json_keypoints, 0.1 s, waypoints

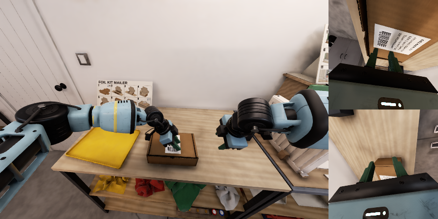R 485 -201 1031, 37 2 -93, -93 -1 -37, 50. L 508 -29 952, 2 -54 -84, 100 2 1, 30. Base. Head 5 35. Camera 161 8 1403, 82 7 -57, 9 -100 0
{"right": {"points": [440.6, -204.1, 1142.9, 517.7, -201.2, 1044.4, 452.2, -201.8, 1018.4]}, "left": {"points": [505.2, 35.4, 1053.5, 532.7, -28.4, 952.5, 482.4, -29.3, 951.9]}, "base": [0.0, 0.0, 0.000], "head": [0.087, 0.611]}

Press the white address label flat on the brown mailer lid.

{"right": {"points": [438.6, -203.3, 1142.4, 516.9, -200.8, 1044.8, 451.7, -201.4, 1018.0]}, "left": {"points": [505.9, 35.4, 1039.9, 533.7, -28.6, 939.0, 482.6, -29.4, 938.4]}, "base": [-0.2, -0.2, 0.000], "head": [0.090, 0.612]}
